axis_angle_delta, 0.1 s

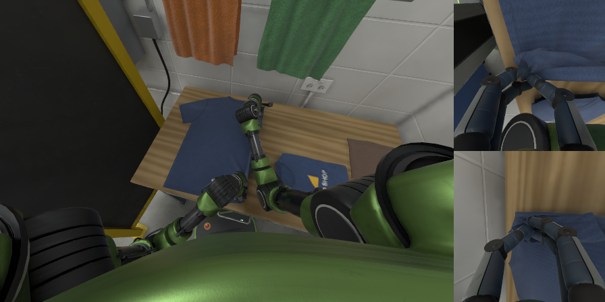R 660 -273 923, 39 -48 -79, -83 19 -52, 0, tips 0 -5 145, 12 9 147, -12 9 146. L 232 -98 872, -15 -23 -96, 87 -49 -2, 0, tips 0 4 144, 12 -9 146, -12 1 143. Base. Head -8 62. Camera 97 -9 1550, 46 -6 -88, -14 -99 0

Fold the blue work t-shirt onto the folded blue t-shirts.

right position: 1.2 3.0 0.0; rotation: -0.83 0.45 0.33 5.4; thumb: 0.0 3.2 -2.2; index: 0.0 -2.6 -1.4; middle: 0.0 -2.6 -1.4
left position: 0.3 1.2 0.0; rotation: -0.66 0.55 0.50 3.4; thumb: 0.0 -2.9 -2.1; index: 0.0 2.6 -1.4; middle: 0.0 1.5 -0.9
base: 0.0 0.0 0.0
head: -0.1 0.0
